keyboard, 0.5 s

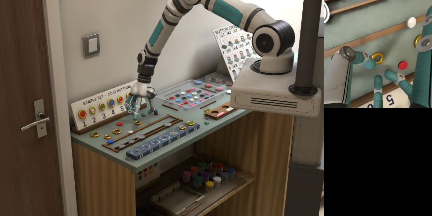R -110 918 2027, -17 96 -20, -91 -8 41, 25, tips 0 -21 133, 111 -36 131, 12 17 133, -12 17 133, -109 -35 133. Base. Camera 955, 0 40 92, 100 1 0

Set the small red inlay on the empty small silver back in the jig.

> d45 r12 w51 i3 e31 l10 little -3 -2 -3
